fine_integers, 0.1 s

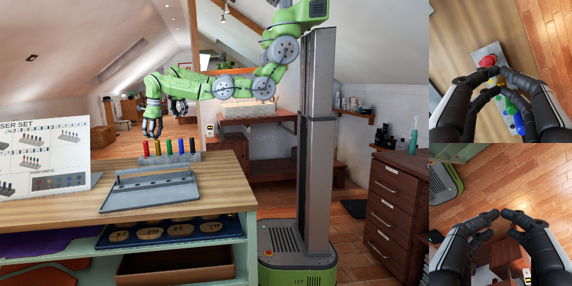R 647 -198 174, -1 -11 -99, 94 -33 3, 0, tips 18 -8 146, 18 8 147, -18 20 147, -18 -20 147. L 694 197 130, 20 -6 -98, -29 -96 0, 0, tips 18 5 146, 18 -8 146, -18 -6 146, -18 7 146. Base. Camera 283 1288 369, 10 -96 -25, -99 -9 -7
64721,-19831,17428,24986,17617,-1047,15,1842,-805,14626,1842,810,14657,-1842,1971,14696,-1842,-1973,14679,69439,19750,12978,30632,-4492,3152,0,1838,528,14604,1842,-779,14615,-1842,-612,14606,-1842,682,14583,0,0,0

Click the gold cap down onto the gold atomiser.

64551,-19850,17533,24986,17609,-1025,11,1842,-793,14622,1842,803,14661,-1842,2015,14753,-1842,-1988,14673,72264,20272,13444,30625,-4483,3218,0,1838,278,14443,1842,-385,14447,-1842,-209,14451,-1842,294,14440,-8,-20,0
